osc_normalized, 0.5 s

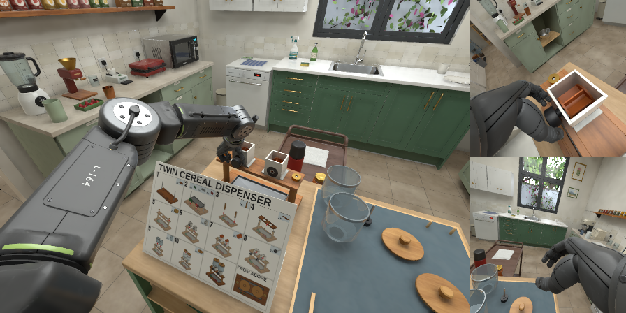R 582 -326 436, 39 42 -82, 90 -37 24, 27, tips 13 20 104, 20 59 106, 5 59 106, -9 33 56, -18 32 50. L 680 287 200, 20 -28 -94, -18 -95 25, 50, tips 13 -7 104, 20 -71 105, 5 -70 105, -8 -34 55, -18 -33 50. Base. Head 25 36. Camera 134 36 655, 73 34 -59, 42 -91 0

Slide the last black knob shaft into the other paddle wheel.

[0.259, 0.197, -0.614, 0.210, -0.056, -0.123, 0.34, 0.000, 0.000, 0.000, 0.000, 0.000, 0.000, 0.000, 0.000, 0.000, 0.000, 0.000, 0.000, 0.000, 0.000, 0.000, -0.174, 0.092, 0.454, 0.166, -0.083, -0.254, -0.25, 0.000, 0.000, 0.000, 0.000, 0.000, 0.000, 0.000, 0.000, 0.000, 0.000, 0.000, 0.000, 0.000, 0.000, 0.000, 0.000, 0.000, 0.000, 0.000, 0.000]
